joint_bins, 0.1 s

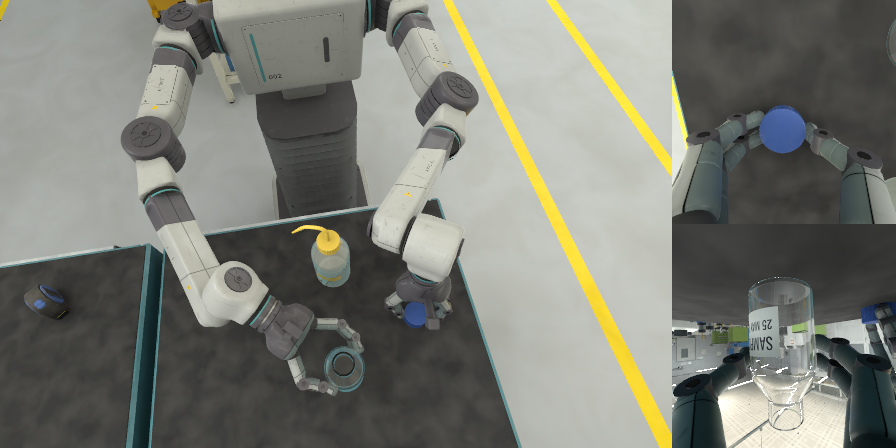R joints 95 17 -95 41 -36 31 30, 876 -8 71, 58 70 -42, -77 64 0, 62, tips 0 -40 145, 12 38 146, -12 39 146. L joints 93 11 -66 51 66 -94 118, 796 151 22, 19 -3 -98, -14 -99 0, 38, tips 0 27 144, 12 -28 146, -12 -27 146. Torso joints 229. Camera 949 4 747, -46 3 -89, 15 99 -5

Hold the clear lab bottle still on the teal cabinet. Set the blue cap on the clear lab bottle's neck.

133 140 123 145 123 126 139 92 128 128 128 128 128 128 128 128 128 128 134 132 143 129 120 134 46 128 130 130 128 127 129 128 127 129 128
